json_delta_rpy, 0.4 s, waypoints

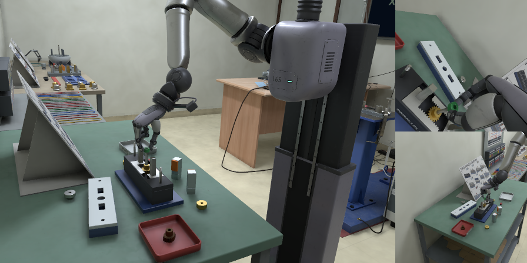R 477 -156 124, 0 0 -100, 99 -16 0, 4, tips 13 28 104, 13 52 105, 5 38 52, -8 36 47. Base. Camera 886 547 436, -61 -73 -31, -78 63 5

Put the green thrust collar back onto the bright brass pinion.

{"arm": {"position": {"x": 0.2, "y": -0.2, "z": -6.6}, "grip": 0.00, "thumb": {"thumb_x": 1.0, "thumb_y": 11.3, "thumb_z": -3.7}, "index": {"index_x": 1.6, "index_y": -10.7, "index_z": -3.5}, "middle": {"middle_x": 0.0, "middle_y": 0.0, "middle_z": -0.1}, "ring": {"ring_x": 0.0, "ring_y": 0.0, "ring_z": -0.1}}}
